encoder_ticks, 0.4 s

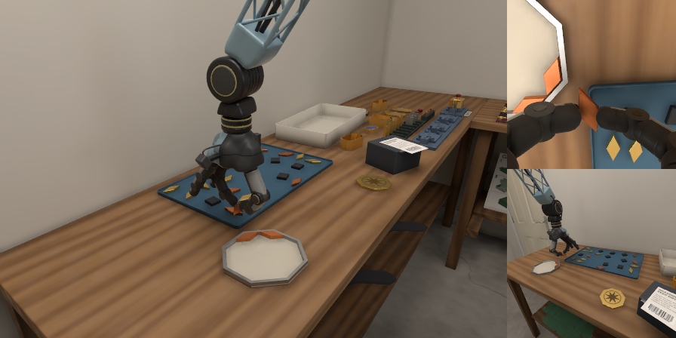R joints -21 52 -19 98 25 33 15, 752 85 60, 3 -2 -100, 89 -45 4, 13, tips 0 -22 158, 30 114 165, 0 15 160, -30 113 166. Torso joints 577. Camera 515 715 445, 28 -87 -41, -96 -30 -2
1805,2637,1832,3165,2336,2419,2215,13,0,-22,158,30,114,165,0,15,160,-30,113,166,577

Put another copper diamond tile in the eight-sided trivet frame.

1749,2654,1853,3158,2329,2398,2235,9,0,-20,157,30,114,166,0,13,158,-30,113,166,577
